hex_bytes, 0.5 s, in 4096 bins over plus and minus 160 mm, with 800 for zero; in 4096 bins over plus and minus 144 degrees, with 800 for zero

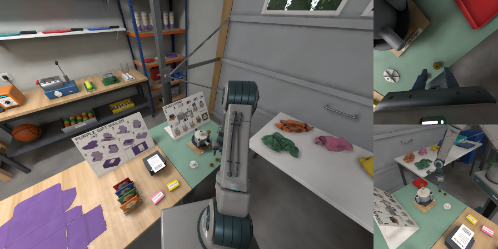R 221 744 505, 0 100 0, 100 0 3, 42. Base. Camera 821, 0 68 73, 100 0 0

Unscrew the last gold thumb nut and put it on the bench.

9D173D50F801804AFA9E6800800800
